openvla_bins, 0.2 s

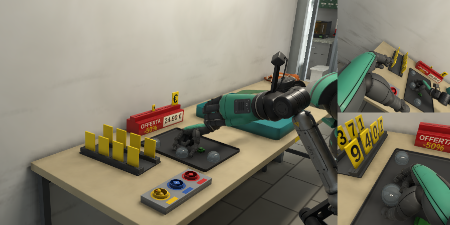R 56 151 1455, -40 90 -18, -79 -24 56, 44, tips 15 7 124, 15 86 126, 6 44 74, -9 40 66, -21 39 59. L 161 -13 967, 4 12 99, 100 2 -5, 96, tips 15 12 123, 21 -106 124, 4 -106 125, -13 -107 122, -28 -104 102. Base. Camera 1480, 5 -95 -32

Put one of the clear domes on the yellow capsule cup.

128 128 128 128 128 128 104 128 132 127 128 126 127 128 128 128 128 128 128 128 128 128 128 128 128 128 128 128 255 128 128 128 128 128 128 128 128 128 128 128 128 128 128 128 128 128 128
